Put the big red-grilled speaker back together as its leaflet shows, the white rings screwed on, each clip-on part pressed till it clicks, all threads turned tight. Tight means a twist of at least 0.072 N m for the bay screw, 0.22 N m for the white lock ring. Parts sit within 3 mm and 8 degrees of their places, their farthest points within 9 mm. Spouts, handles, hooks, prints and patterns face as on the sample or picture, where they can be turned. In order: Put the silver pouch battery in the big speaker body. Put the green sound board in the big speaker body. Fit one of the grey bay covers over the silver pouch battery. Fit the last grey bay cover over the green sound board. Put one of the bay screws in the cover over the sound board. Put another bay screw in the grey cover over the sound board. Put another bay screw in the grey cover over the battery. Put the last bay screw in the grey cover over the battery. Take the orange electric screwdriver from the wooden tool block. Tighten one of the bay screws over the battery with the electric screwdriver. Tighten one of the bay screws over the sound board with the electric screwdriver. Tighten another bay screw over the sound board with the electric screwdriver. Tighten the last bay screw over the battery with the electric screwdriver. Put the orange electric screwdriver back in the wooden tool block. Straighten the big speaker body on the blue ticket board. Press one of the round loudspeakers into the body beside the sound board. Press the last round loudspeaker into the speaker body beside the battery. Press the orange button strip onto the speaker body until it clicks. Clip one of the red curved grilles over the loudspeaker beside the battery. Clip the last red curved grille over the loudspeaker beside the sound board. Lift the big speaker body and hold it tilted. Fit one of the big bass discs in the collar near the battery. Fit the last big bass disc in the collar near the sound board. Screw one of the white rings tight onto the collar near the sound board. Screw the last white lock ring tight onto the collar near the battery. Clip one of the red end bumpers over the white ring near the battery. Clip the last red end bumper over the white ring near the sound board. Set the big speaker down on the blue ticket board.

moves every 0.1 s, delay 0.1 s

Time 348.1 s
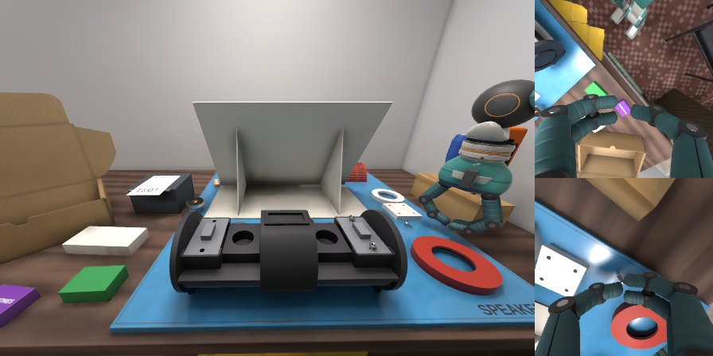C523 R596558330500600500572500430000t500490629i512508630m488507629e627471268 L429518276500600501433500426015t500517629i512485631m488485631e371460229 E491523

R500500500500450501500
R500500500500451501500
R500500500500451500500
R500500500500451500500
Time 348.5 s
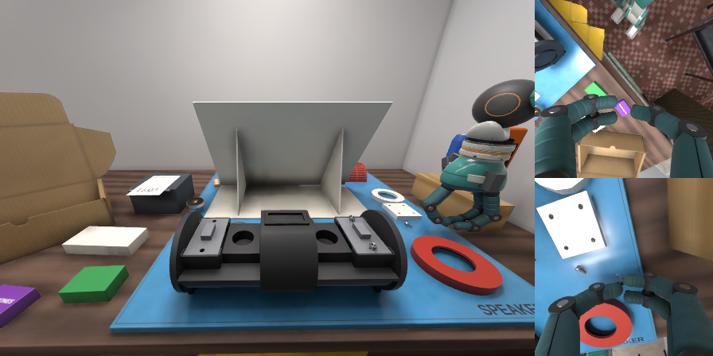C523 R596558330500600500600500498000t500490629i512508630m488507629e627472268 L429518276500600501433500426015t500517629i512485631m488485631e371460229 E491523

R500500500500451501500
R500500500500451501500e500497500
R500500500500451500500
R500500500501450500500
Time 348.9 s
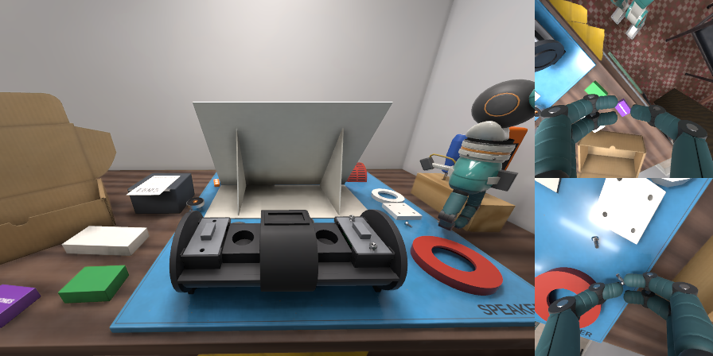C523 R596558330500600500574500567000t500490629i512508630m488507629e627471268 L429518276500600501433500426015t500517629i512485631m488485631e371460229 E491523

R500500500500451501500
R500500500500454501500
R500500500500457500500
R500500500500463500500
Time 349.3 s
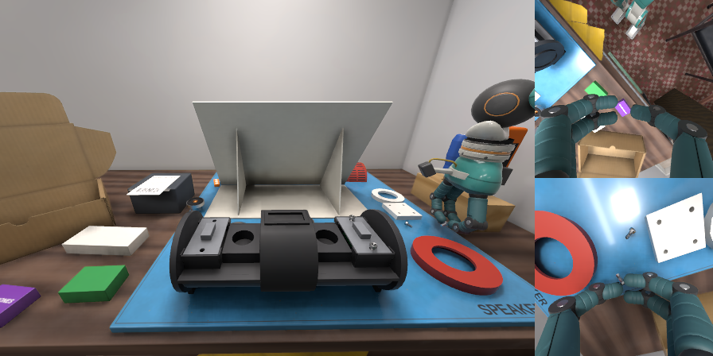C523 R596558330500600500513500599000t500490629i512508630m488507629e627472268 L429517276500600501433500426015t500517629i512485631m488485631e371460229 E491523

R500500500500470500500
R500500500500478500500
R500500500500484500500
R500500500500492500500
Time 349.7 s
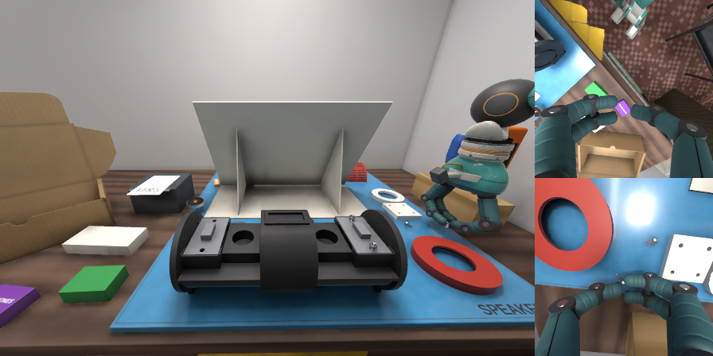C523 R596558330500600500477500597000t500490629i512508630m488507629e627472268 L429517276500600501433500426015t500517629i512485631m488485631e371460229 E491523

hold
hold
R499500503502500499500
R498499507504499496500
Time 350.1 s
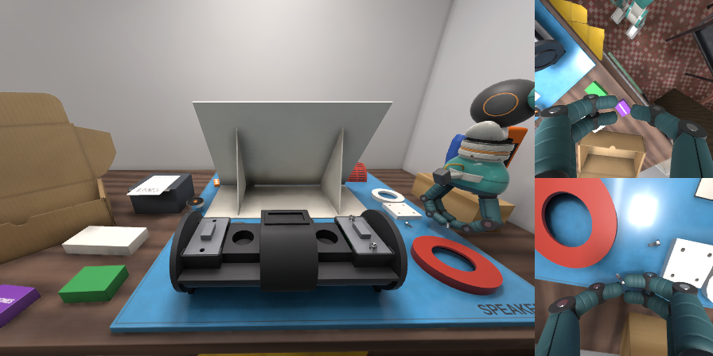C523 R596558330501600500475500597000t500490629i512508630m488507629e627472268 L429517276500600501433500426015t500517629i512485631m488485631e371460229 E491523

R497498509506499494500
R497498511507499494500
R497498511507499493500
R497499511507499493500
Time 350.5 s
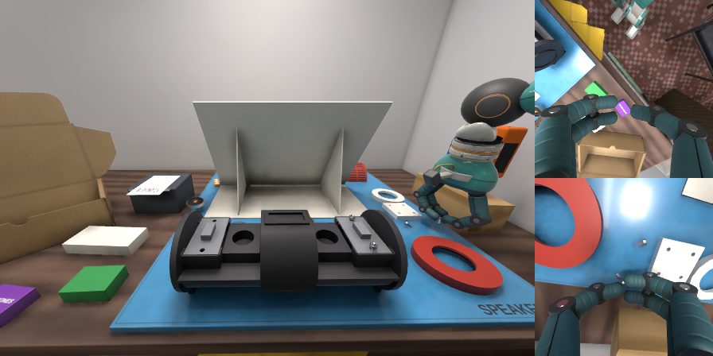C523 R595557335510599511473493596000t500490629i512508630m488507629e626472270 L429517276500600501433500426015t500517629i512485631m488485631e371460229 E491523

R497499511506499493500e494499507
R496499511506499493500e493499508
R497500511506499493500
R497501510506499494500
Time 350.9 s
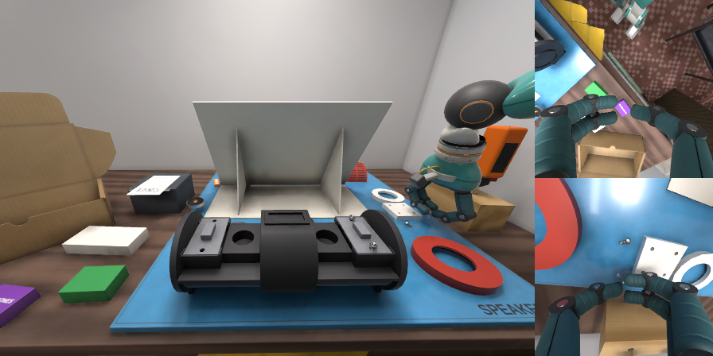C523 R594557340520596520471487595000t500490629i512508630m488507629e623473273 L429517276500600501433500426015t500517629i512485631m488485631e371460229 E491523

R498501509506499494500
R498500509506499494500
R497500509506500494500
R497501509506500495500
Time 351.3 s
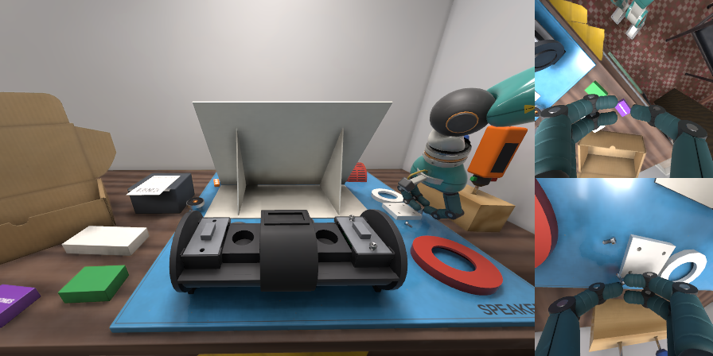C523 R593557345529592528468481593000t500490629i512508630m488507629e621474275 L429517276500600501433500426015t500517629i512485631m488485631e371460229 E491523

R497501509505499495500
R498500507504499496500
R499499504503500498500
R499500501501500499500
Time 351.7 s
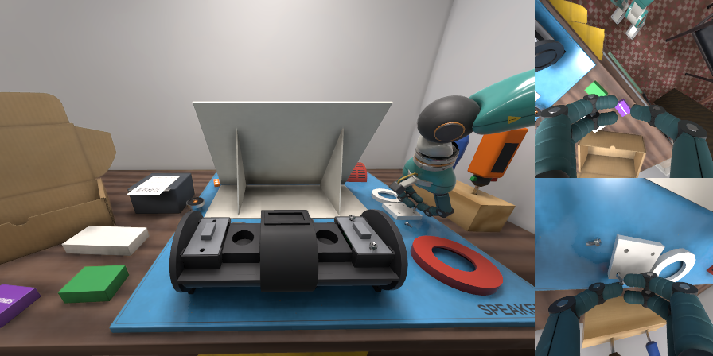C523 R592557348533588534466477591000t500490629i512508630m488507629e619475277 L429518276500600501433500426015t500517629i512485631m488485631e371460229 E491523

hold
R500500500
hold
R501501501
R502502501
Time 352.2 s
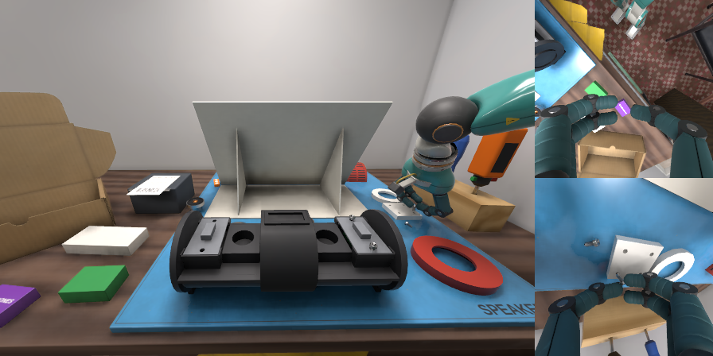C523 R592557348534588534466477591000t500490629i512508630m488507629e619476277 L429517276500600501433500426015t500517629i512485631m488485631e371460229 E491523

R502503500
R502503501
hold
hold
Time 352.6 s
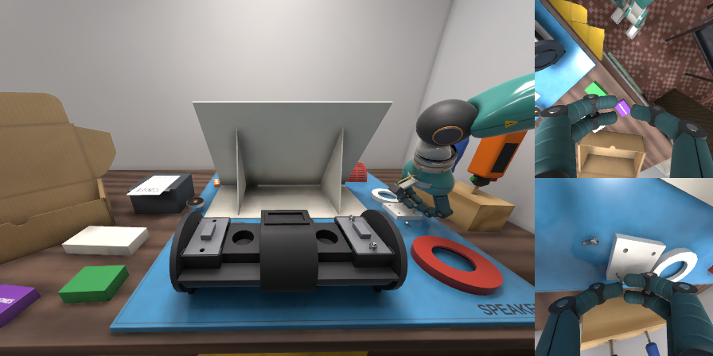C523 R593558348534588534466477591000t500490629i512508630m488507629e619476277 L429517276500600501433500426015t500517629i512485631m488485631e371460229 E491523

hold
R501500500
R502501500
R502502500
R502502500
hold
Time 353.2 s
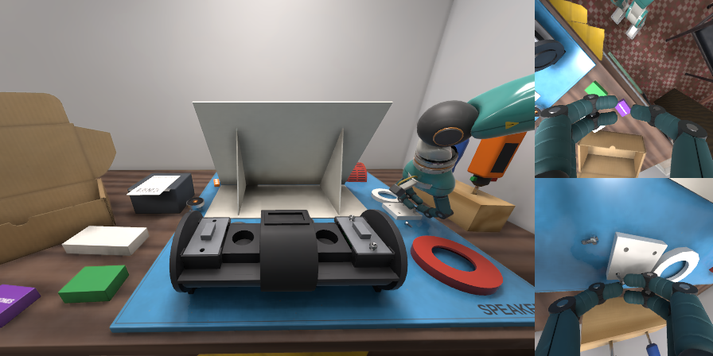C523 R594559348534588534466477591000t500490629i512508630m488507629e619476277 L429517276500600501433500426015t500517629i512485631m488485631e371460229 E491523

hold
hold
R500500500502500497500
R499500499505500494500
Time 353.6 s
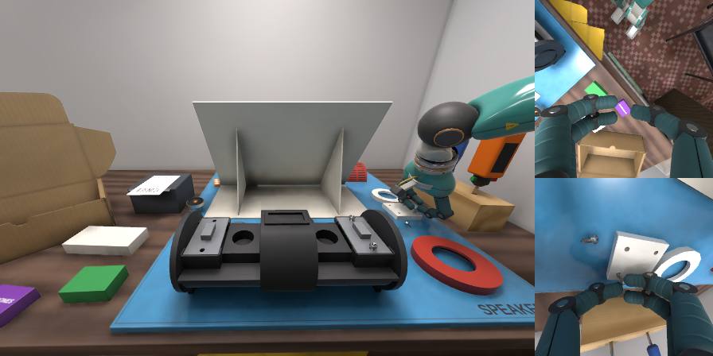C523 R594559348535587535466477591000t500490629i512508630m488507629e619477277 L429517276500600501433500426015t500517629i512485631m488485631e371460229 E491523

R498500499506500494500
R499500499506500494500
R500500500504500496500
hold
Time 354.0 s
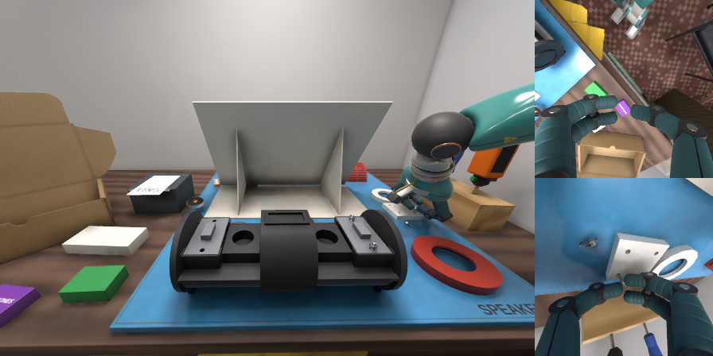C523 R594559348542580542464472589000t500490629i512508631m488507629e618478278 L429518276500600501433500426015t500517629i512485631m488485631e371460229 E491523

hold
hold
R499499500503500497500
R499499499506500494500
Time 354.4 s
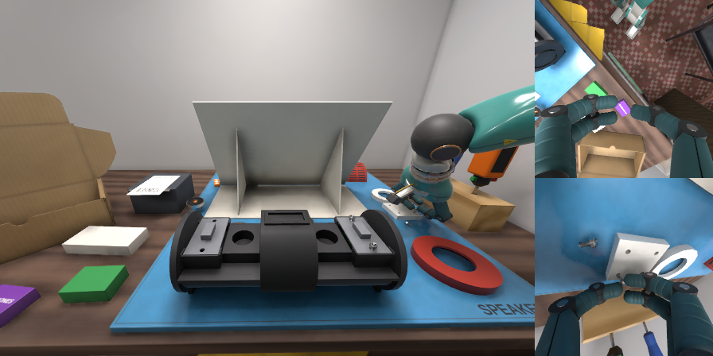C523 R594558348543579543463471589000t500490629i512508631m488507629e617478278 L429517276500600501433500426015t500517629i512485631m488485631e371460229 E491523

R499500498506500493500
R499500499506500494500
hold
R500500500501500499500
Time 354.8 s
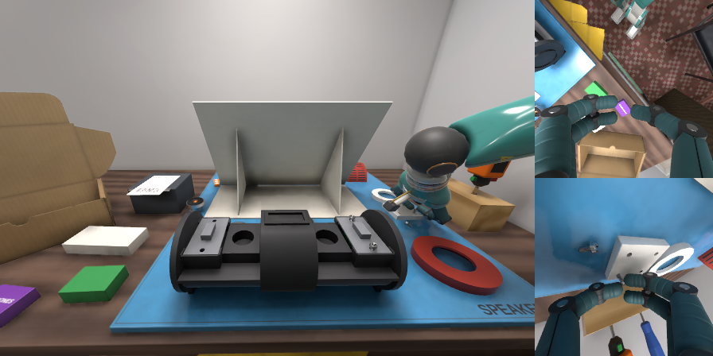C523 R593558348549572549461468586000t500490629i512508631m488507629e616480279 L429518276500600501433500426015t500517629i512485631m488485631e371460229 E491523

hold
hold
R499500500503500497500
R499500499506500494500
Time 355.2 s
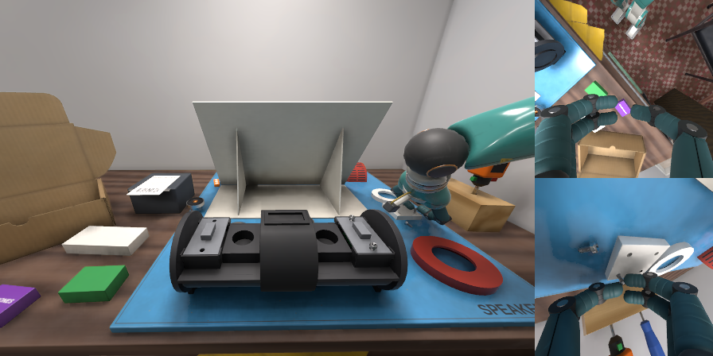C523 R593558348551570551460467585000t500490629i512508631m488507629e616481279 L429517276500600501433500426015t500517629i512485631m488485631e371460229 E491523

R499500498506500493500
R499499499506500493500
R499500500504500496500
hold
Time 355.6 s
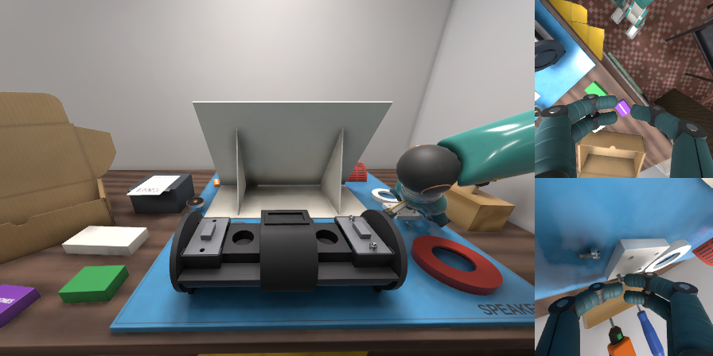C523 R593558348557561556457464583000t500490629i512508631m488507629e614484280 L429518276500600501433500426015t500517629i512485631m488485631e371460229 E491523

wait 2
R500501499
R500501498
R499501498
hold
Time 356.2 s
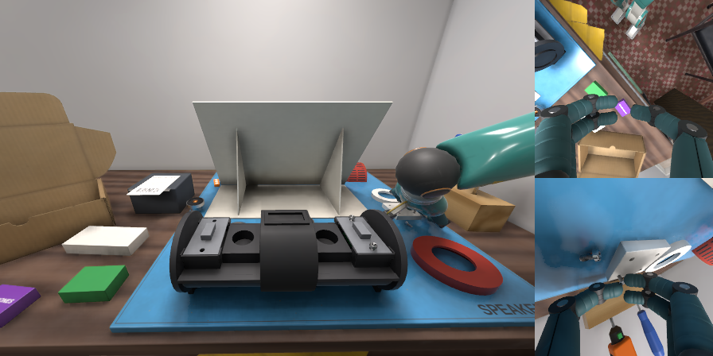C523 R593558347557560556457463583000t500490629i512508631m488507629e614484280 L429517276500600501433500426015t500517629i512485631m488485631e371460229 E491523

R499500499
R499500499
R499500499
hold
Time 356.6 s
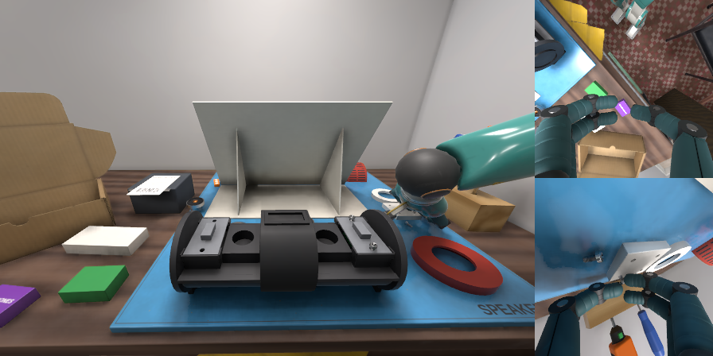C523 R592558347557560556457463583000t500490629i512508631m488507629e614484280 L429518276500600501433500426015t500517629i512485631m488485631e371460229 E491523

hold
Rt500501500
Ri500499500
Rt500499500i500501500m500501500
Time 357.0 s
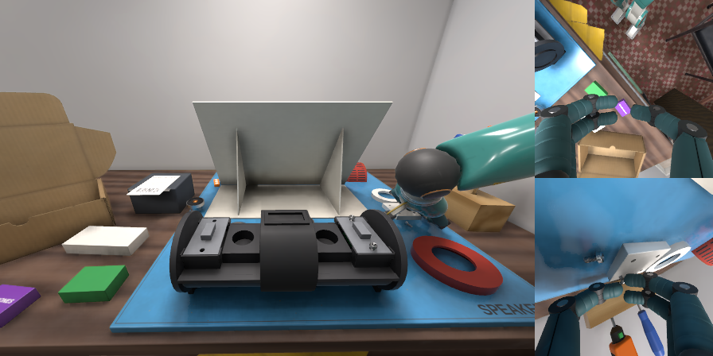C523 R592558347557560556457463583001t500490630i512508631m488507629e614484280 L429518276500600501433500426015t500517629i512485631m488485631e371460229 E491523

Rt500498500i500502500m500503500
R501497501t500496500i500504500m500504500
R502494502t500495500i500505500m500505500
R502492502i500505500m500506501
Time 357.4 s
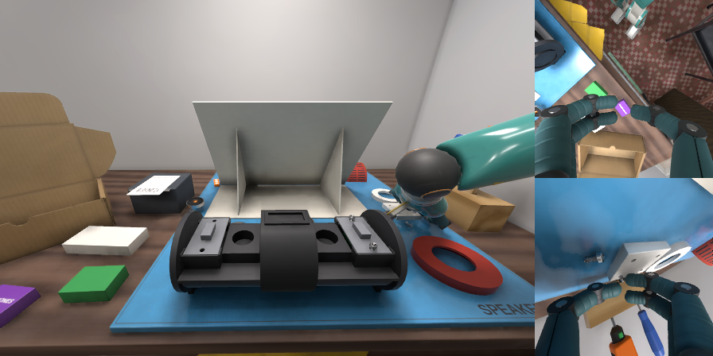C523 R593557347557560556457463583006t500487630i512511631m488510629e614483280 L429517276500600501433500426015t500517629i512485631m488485631e371460229 E491523

R503491502
R502492502
R501493502
hold
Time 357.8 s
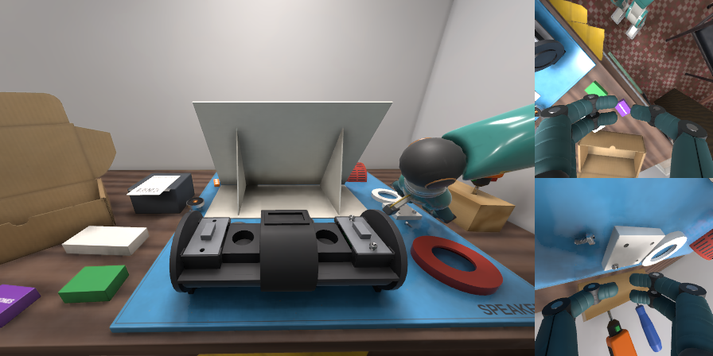C523 R594554348557561556457463583013t500484630i512515631m488514630e615481280 L429517276500600501433500426015t500517629i512485631m488485631e371460229 E491523

R501499501
hold
hold
R500500498502504503500
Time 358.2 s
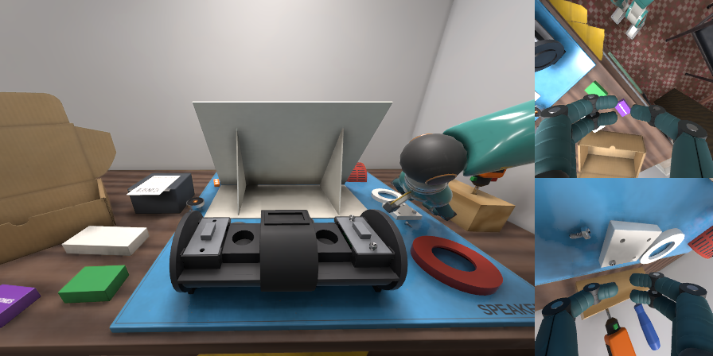C523 R594553348557560556457463583014t500484630i512515631m488515630e615481280 L429517276500600501433500426015t500517629i512485631m488485631e371460229 E491523

R500499497505508508500
R501498495508513514500
R502497493512518520500
R502497491514522523500
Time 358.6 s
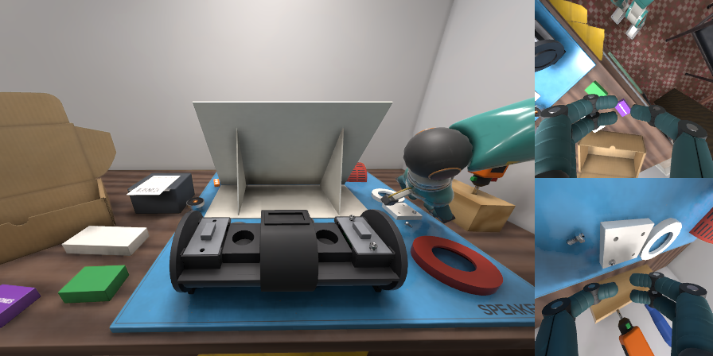C523 R594553346554565553483447583014t500484630i512515631m488515630e618481277 L429517276500600501433500426015t500517629i512485631m488485631e371460229 E491523

R502497490514524523500
R502497491514526523500
R502497491513527523500
R502496491513527523500
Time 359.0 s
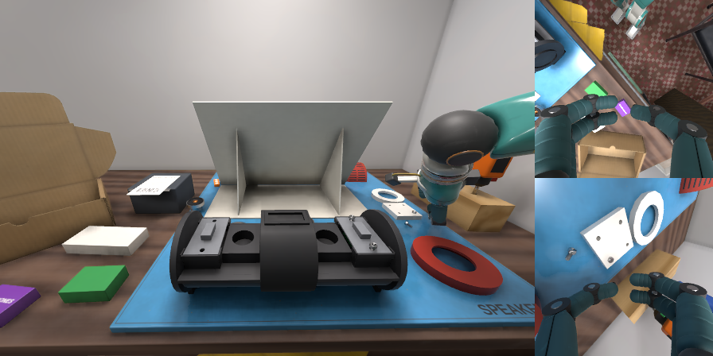C523 R595551342549573547535434566014t500484630i512515631m488515630e622482273 L429518276500600501433500426015t500517629i512485631m488485631e371460229 E491523

R502496491512528522500
R501497491511529521500
R501498492511529521500
R501498493511530520500
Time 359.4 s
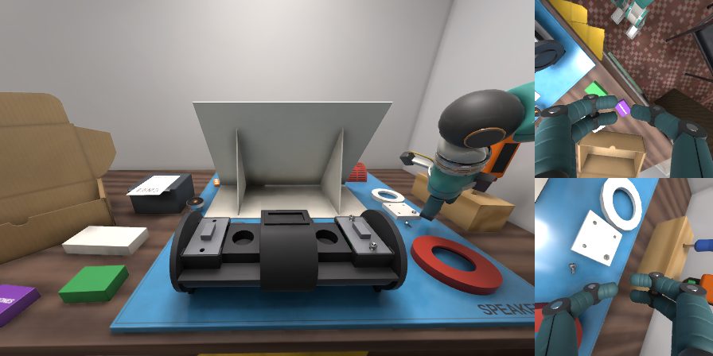C523 R595550338543581541577444530014t500484630i512515631m488515630e626482268 L429518276500600501433500426015t500517629i512485631m488485631e371460229 E491523

R501498495510530519500
R500499496509531519500
R500499497509532519500
R500499498508532518500
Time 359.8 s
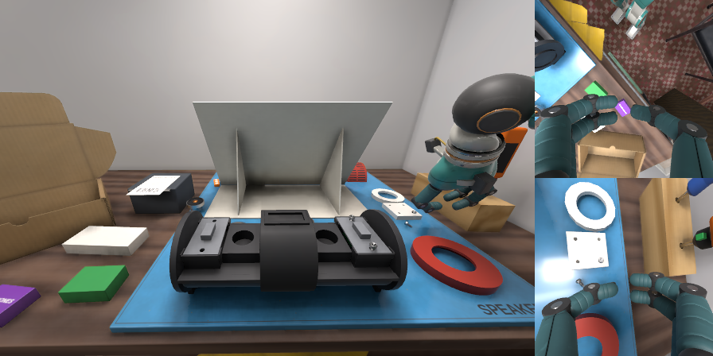C523 R595550336536587535593469482014t500484630i512515631m488515630e628483265 L429518276500600501433500426015t500517629i512485631m488485631e371460229 E491523

R500500499507532517500
R499501500507533516500
R499501501506534515500
R498501502505534515500
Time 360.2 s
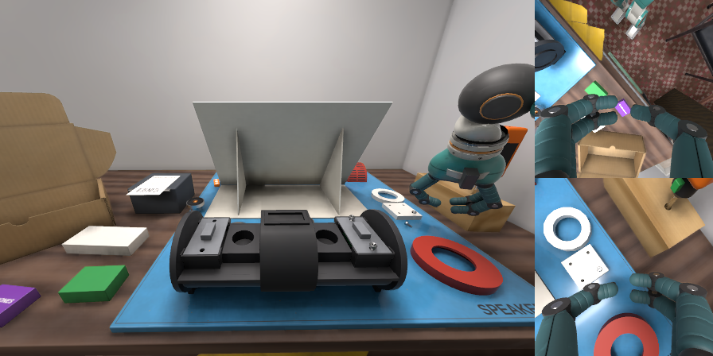C523 R595550335529592528576496436014t500484630i512515631m488515630e628486264 L429517276500600501433500426015t500517629i512485631m488485631e371460229 E491523

R498501504505534515500
R498502505504534514500
R498503505503535513500
R497503507503536512500
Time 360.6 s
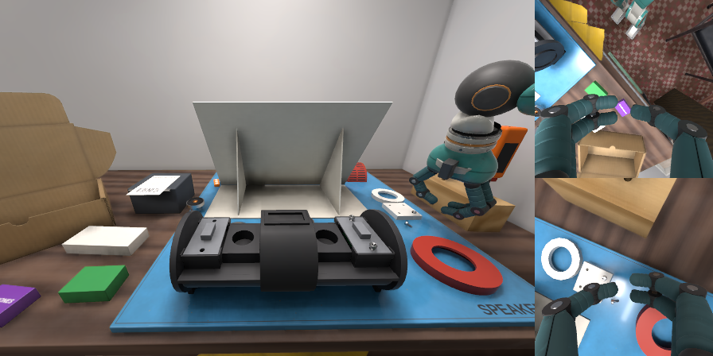C523 R594551337521596521532513406014t500484630i512515631m488515630e627490265 L429517276500600501433500426015t500517629i512485631m488485631e371460229 E491523

R497503508502536511500
R497503509501536511500
R496503509501536510500
R496503509500536509500
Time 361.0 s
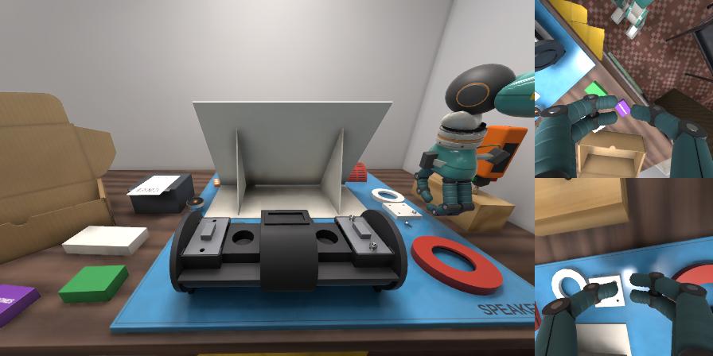C523 R592552341513598513476516404014t500484630i512515631m488515630e622495268 L429517276500600501433500426015t500517629i512485631m488485631e371460229 E491523

R496503509499536509500
R497504509498536508500
R497504510498536507500
R497503509497535506500
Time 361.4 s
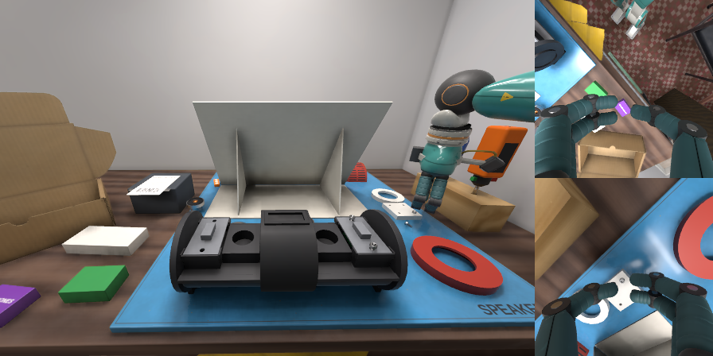C523 R591554345506600505427508432014t500484630i512515631m488515630e617498273 L429517276500600501433500426015t500517629i512485631m488485631e371460229 E491523

R497503508497532505500
R497502506498524504500
R499502503498515502500
R500501502499507501500
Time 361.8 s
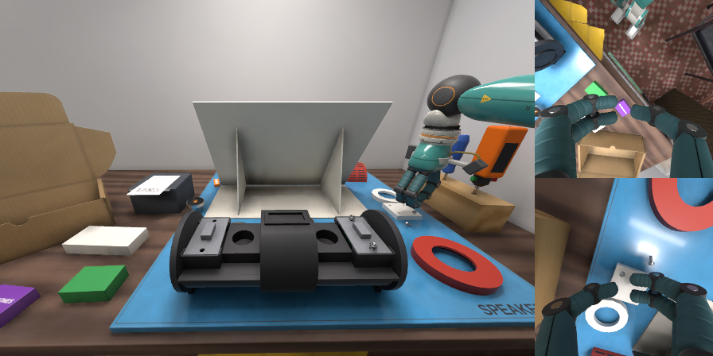C523 R590555347500600500407500463014t500484630i512515631m488515630e612500276 L429517276500600501433500426015t500517629i512485631m488485631e371460229 E491523

R500500501
hold
hold
R501504500500499499500
R502509500
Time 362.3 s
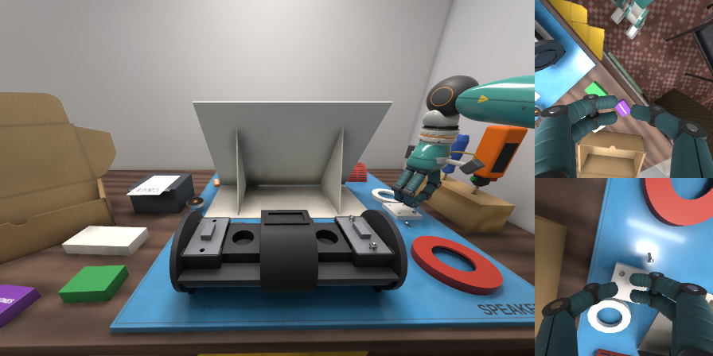C523 R590555347500600500407500465014t500484630i512515631m488515630e612500276 L429517276500600501433500426015t500517629i512485631m488485631e371460229 E491523

R501510500
R500509500
R500508500
R500508500
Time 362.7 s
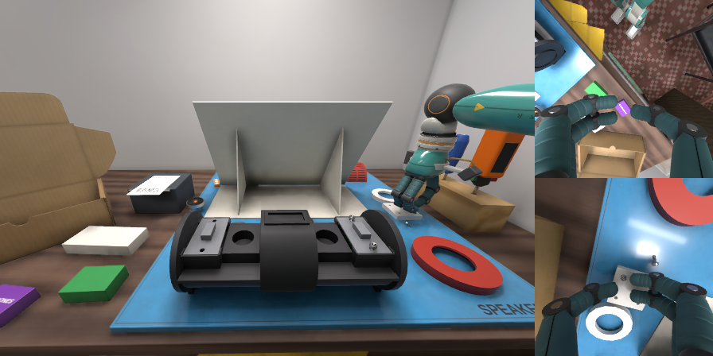C523 R590559347501600500407501464014t500484630i512515631m488515630e611501276 L429517276500600501433500426015t500517629i512485631m488485631e371460229 E491523

hold
hold
hold
hold
R500501500
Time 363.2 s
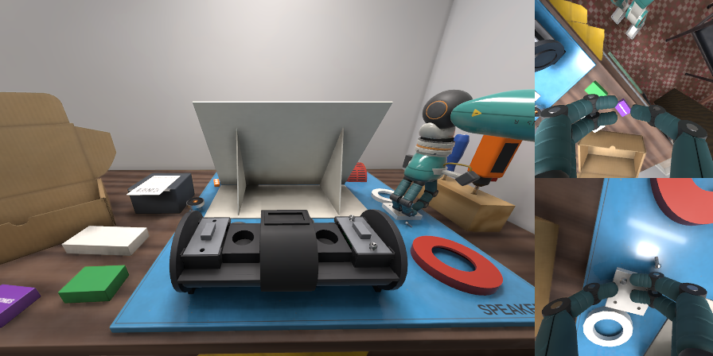C523 R590561347501600500407501464014t500484630i512515631m488515630e611502276 L429517276500600501433500426015t500517629i512485631m488485631e371460229 E491523

R500502500
hold
R500502500t500499500
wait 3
Rt500504500i500496500m500496500
Rt500505500i500495500
Ri500495500m500495500
Rt500504500i500495500m500496500
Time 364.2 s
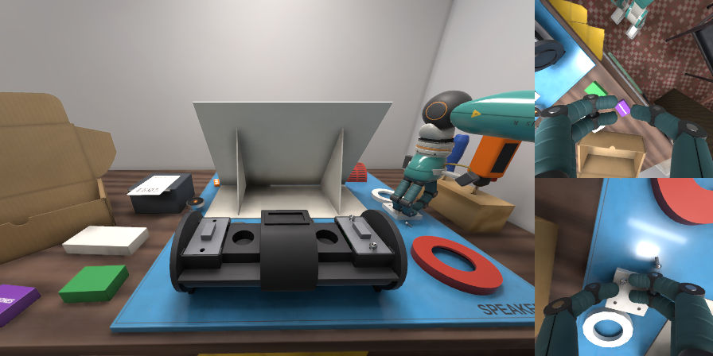C523 R590561347501600500407501464009t500487629i512512630m488512630e611502276 L429518276500600501433500426015t500517629i512485631m488485631e371460229 E491523

Ri500495500m500496500
Rt500503501m500496501
Rt500498500i500501500m500496500
Rt500500499i500499500m500501500
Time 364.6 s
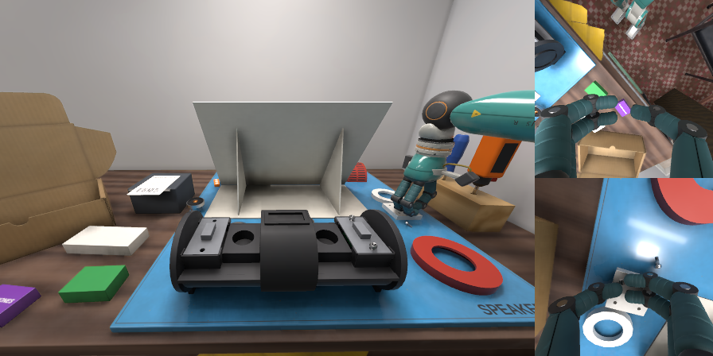C523 R590561348501600500407501464001t500490630i512508631m488507630e611502276 L429518276500600501433500426015t500517629i512485631m488485631e371460229 E491523

R500501499t500502498i500497498m500500499
Ri500497499m500501500
R501501500m500499499
hold
